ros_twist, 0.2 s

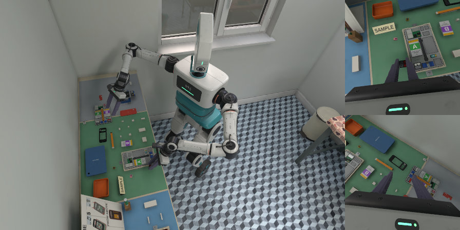R 529 -336 982, 50 -3 -87, -7 -100 0, 70. L 572 116 879, 43 -28 -86, -55 -83 0, 23. Base. Camera 950 604 2122, -47 -42 -77, -71 71 5

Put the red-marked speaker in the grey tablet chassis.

right_twist: {linear: {x: 0.000, y: 0.000, z: 0.000}, angular: {x: 0.00, y: 0.00, z: 0.00}}
right_gripper: {position: 0.070}
left_twist: {linear: {x: -0.067, y: -0.089, z: -0.002}, angular: {x: 0.00, y: 0.00, z: 1.23}}
left_gripper: {position: 0.020}
cmd_vel: {linear: {x: 0.000, y: 0.000}, angular: {z: 0.00}}
